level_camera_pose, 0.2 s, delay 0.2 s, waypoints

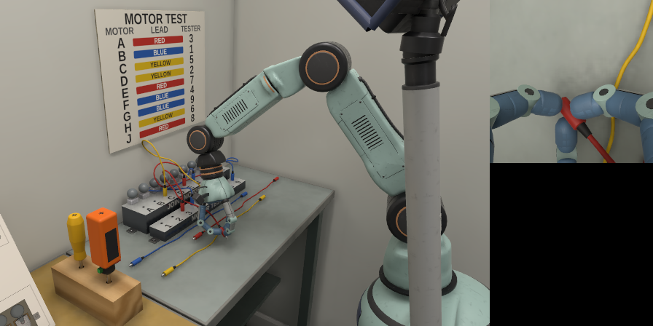R -39 548 873, 20 94 -28, -58 34 74, 11, tips 0 -17 137, 11 2 132, -11 2 132. Base. Camera 587, 1 37 93, 100 -3 0
R490637468520594472442534574011t500500500i500500500m500500500 B500500500

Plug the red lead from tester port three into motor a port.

R490638469520594472443534575000t500500501i487498492m514498491
